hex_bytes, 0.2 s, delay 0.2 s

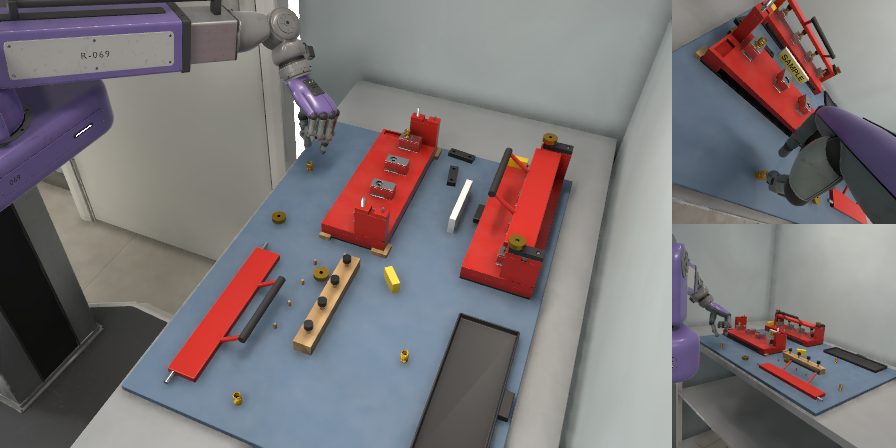R -40 749 1008, -16 96 -23, 81 -1 -59, 6, tips 15 29 122, 15 66 123, 6 36 87, -9 32 78, -19 32 70. Base. Camera 820, 0 69 72, 100 0 0

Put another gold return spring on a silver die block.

7FC7FE813800800800EDB800800800800800800800800800800800800800800800800800800
